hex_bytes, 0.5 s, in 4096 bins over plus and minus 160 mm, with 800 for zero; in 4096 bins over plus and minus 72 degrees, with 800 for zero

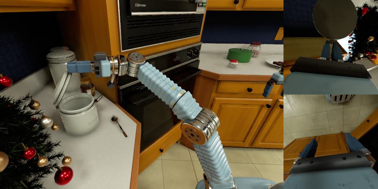R 744 409 692, 0 100 0, -100 0 0, 94. L -235 170 464, -94 -7 -33, 33 0 -95, 12. Camera 1335, 0 51 86, 100 0 0

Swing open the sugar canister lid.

8008018008008008000007757F8A4F80770F801E25
